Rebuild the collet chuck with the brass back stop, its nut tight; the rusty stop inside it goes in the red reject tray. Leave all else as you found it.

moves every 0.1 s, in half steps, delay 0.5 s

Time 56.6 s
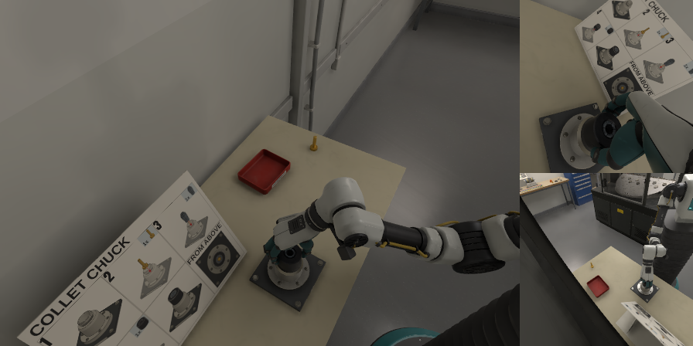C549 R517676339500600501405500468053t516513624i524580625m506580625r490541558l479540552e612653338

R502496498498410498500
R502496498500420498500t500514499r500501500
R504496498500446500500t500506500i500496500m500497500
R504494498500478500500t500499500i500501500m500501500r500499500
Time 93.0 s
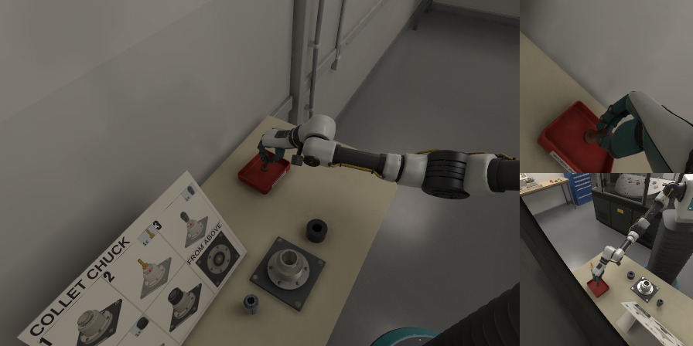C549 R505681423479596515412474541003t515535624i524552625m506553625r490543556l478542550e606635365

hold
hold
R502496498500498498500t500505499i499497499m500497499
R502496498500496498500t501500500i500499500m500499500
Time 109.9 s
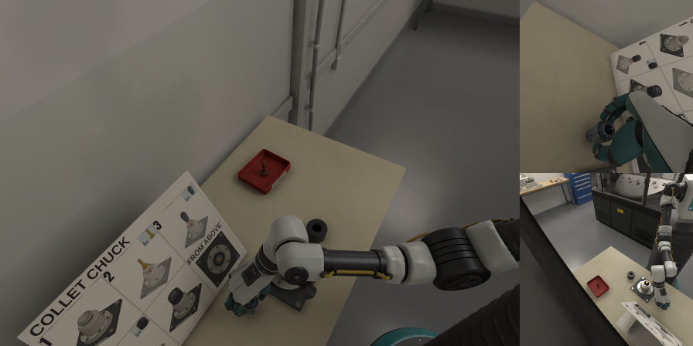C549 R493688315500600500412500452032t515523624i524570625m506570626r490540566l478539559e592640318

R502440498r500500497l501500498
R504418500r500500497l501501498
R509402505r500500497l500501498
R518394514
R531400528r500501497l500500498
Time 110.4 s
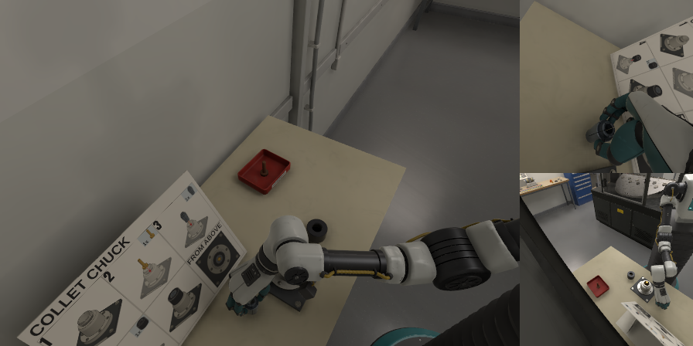C549 R493687315500600500412500452030t515525624i524569625m506569625r490540563l479539557e592640318

R547416544
R562440558498502500500l500501498
R570468567
R572490567r500501499l500501499
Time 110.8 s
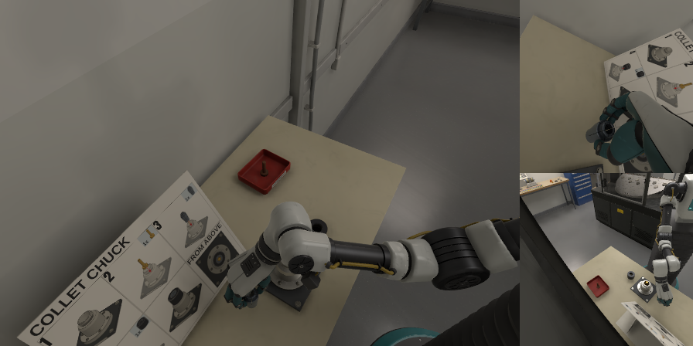C549 R494671316500600500412500452029t515525624i524569625m507569625r490540560l479540554e591639319

R564502558500500498500
R549508544
R537512531r500501499
R522510517
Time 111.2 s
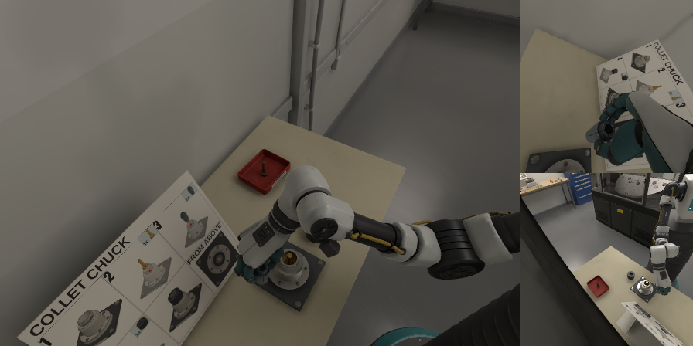C549 R504657326499600500412499453029t515525624i524569625m507569625r490541557l478541552e596644328

R511504505
R504498500
hold
hold
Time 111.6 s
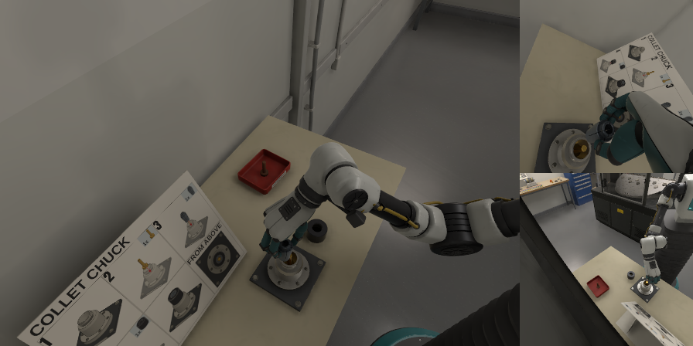C549 R515658337499600500412499453029t515525624i524569625m507569625r490542557l478541551e605648340

R502508498
R502520498
R502530496
R500528496
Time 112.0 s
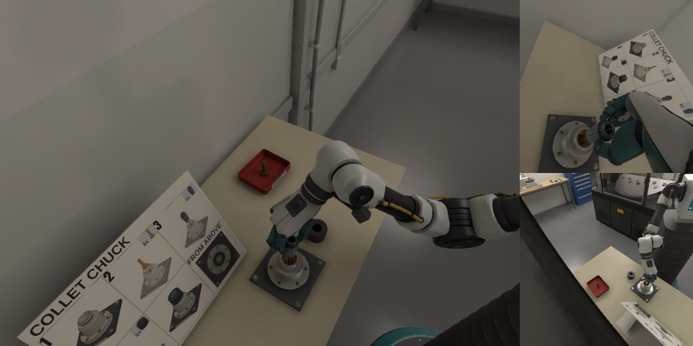C549 R517659339500600500412500453029t515525624i524569625m507569625r490542556l478542551e606649342

R502530498
R502530498
R502530498
R502530498
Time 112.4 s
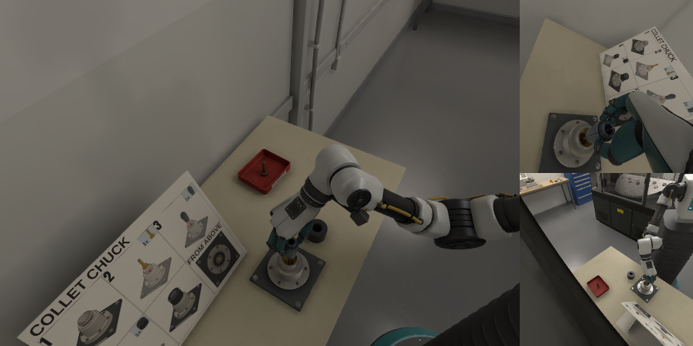C549 R517664339500600500412500453029t515525624i524569625m507569625r490542556l478542551e608650341

R502526498
R502520496
R502508496
R502500498
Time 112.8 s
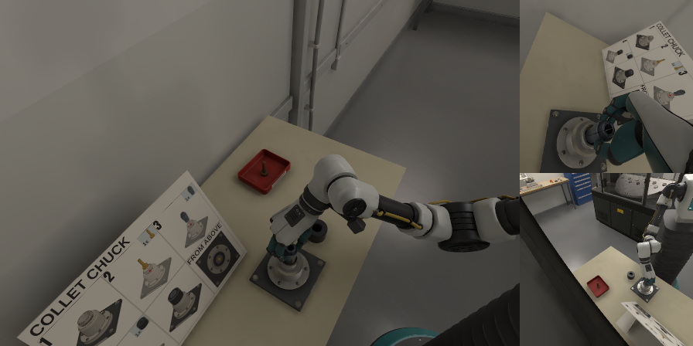C549 R517671339500600500412500453029t515525624i524569625m507569625r490542556l478542551e610651341

hold
R502496498
hold
R502498498t500508498i500496499m500496499
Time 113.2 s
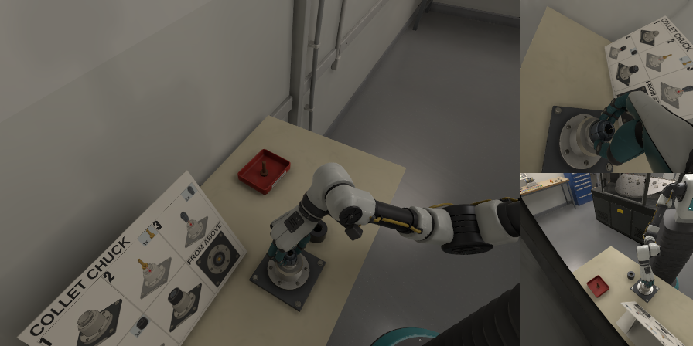C549 R517676339500600500412500453029t515525624i524569625m507569625r490542556l478542551e612652340

R502498498500504500500t500499500i500499500m500499500
Rt500498500i500502500m500502500
Rt500496500i500505500m500504500
Rt500492500i500510500m500510500r500499502l500499501
Rt500492500m500511500r500497503l500499504
Rm500508500r500498506l500499503
Rm500502500l501499505
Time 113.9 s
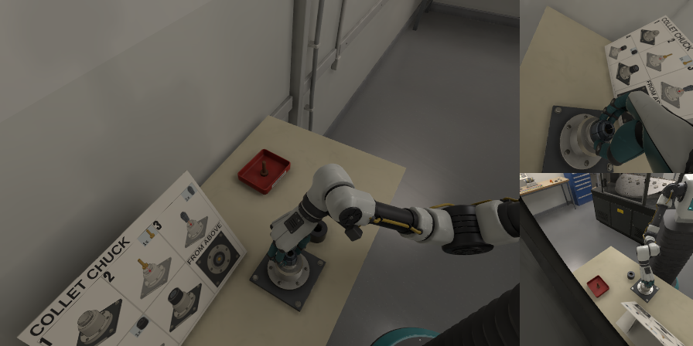C549 R517676339500600500411500455031t515523624i524569625m507569625r490542556l478542551e612653340

Rm500499500r500500503l501499504
R502492498t500494500i500506500m500504500r500500502l501499504
R502474498t500487500i500513500m500512500r500500502
R502456498r500500502
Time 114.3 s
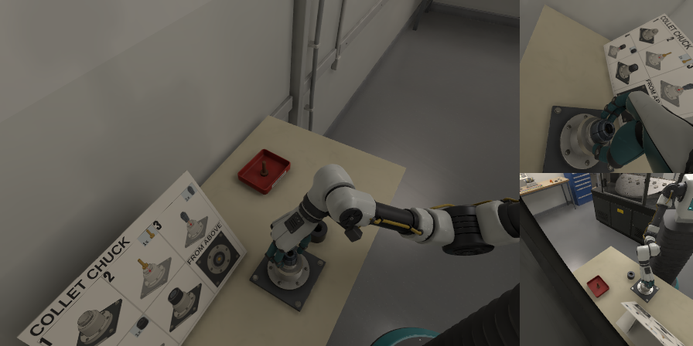C549 R517676339500600500411500455049t515516624i524579625m507580625r490540558l478540554e612653340

R508448503501496506500r500500502l500500501
R515448512502494514500t500497500
R531464528505494523500r500500502
R541478541508494531500
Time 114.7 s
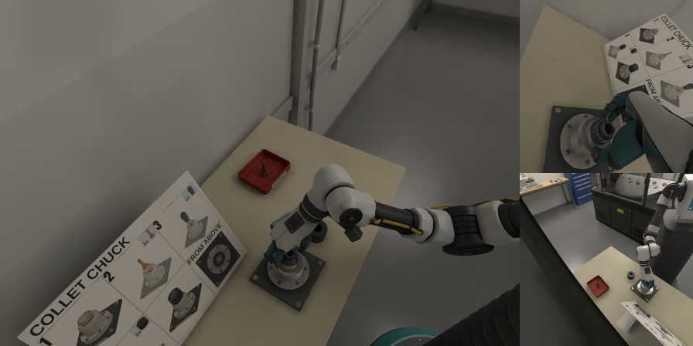C549 R517675339500600500411500455056t515512624i524582625m507582625r490540563l479539558e611652340

R549490548512494536500
R550494550512494536500
R554502555513494530500
R556508557514492520500
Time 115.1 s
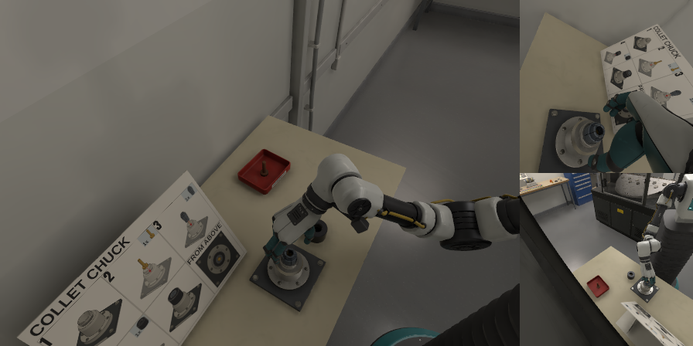C549 R518666341493600501412494453076t515501624i524592625m507592625r490540565l479539559e615652346

R550518556508492499500
R538530551500492480500
R523544541496494469500
R515552530492494465500
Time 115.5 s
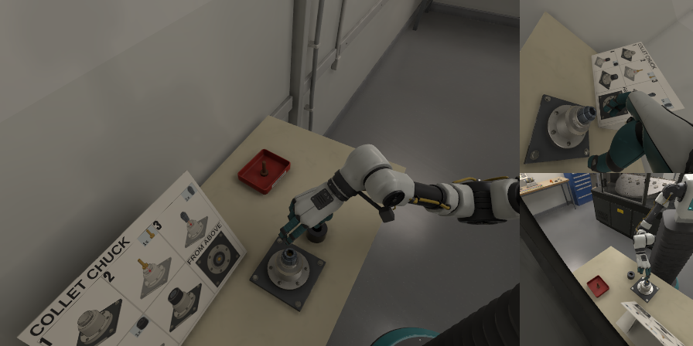C549 R527664351470595508418478448076t515501624i524592625m507592625r490540566l479539560e638650366

R506552519490494467500
R503548510489494471500
R500540504491496477500
R500528500492496481500
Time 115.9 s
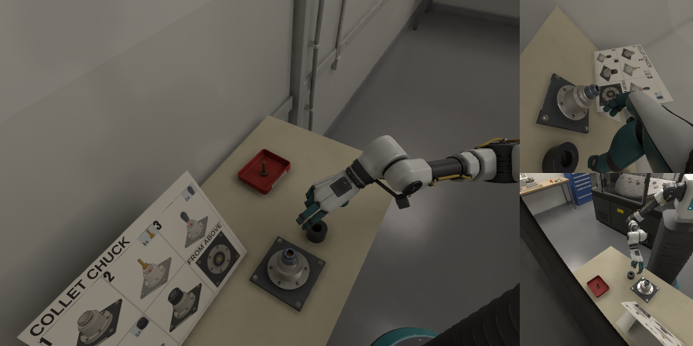C549 R537669363472596510420483443076t515501624i524592625m507592625r490540566l479539560e646638381

R500516498
hold
hold
hold
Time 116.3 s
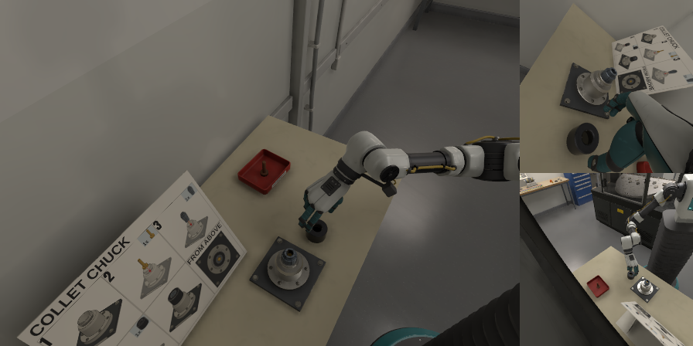C549 R539680366493600503420496440076t515501624i524592625m507592625r490540566l479539560e638641377

R500510500
R500524500t500502500i500499500m500499500
R500536500
R500540498
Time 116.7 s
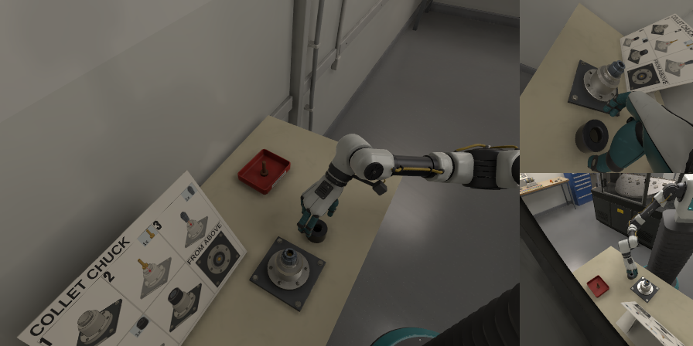C549 R539684366500600500421500439076t515501624i524592625m507592625r490540566l479539560e635642375

R500536498
R500526498
R500514498
hold
hold
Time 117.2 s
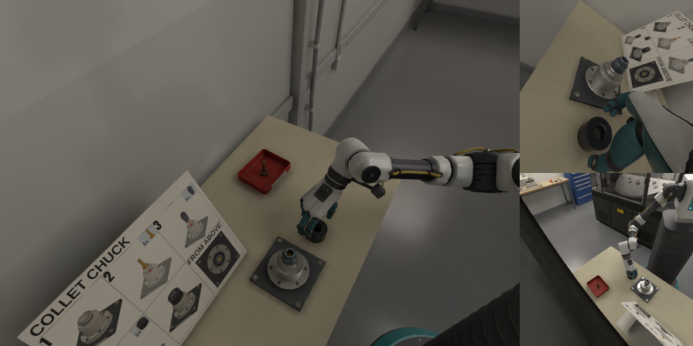C549 R539690367500600500421500439074t515502624i524591625m507592625r490540566l479539560e635645372

hold
Rt500513500i500486500m500488500
hold
Rt500512500m500488500
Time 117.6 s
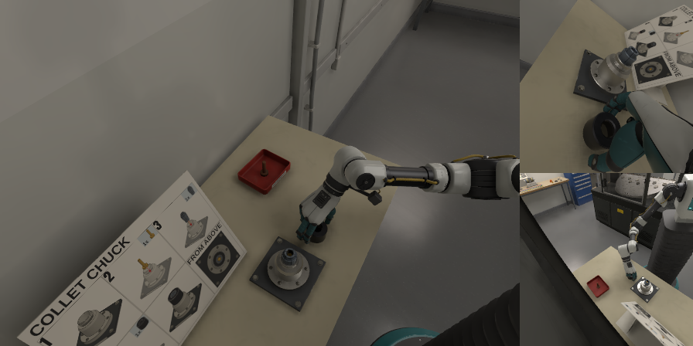C549 R538695367500600500421500439074t515503624i524591625m507591625r490540566l479539560e635647370

Rt500502500i499500500m499500500r500501499
Rt501510499i499496500m500498499r500501498l500500498
Rt501519498i499492500m500494499r500500497
R500486498500502500500t501521497i499490499m500492498r500500497l501500497
R500466498t501523497i499487499m500489498r500500497
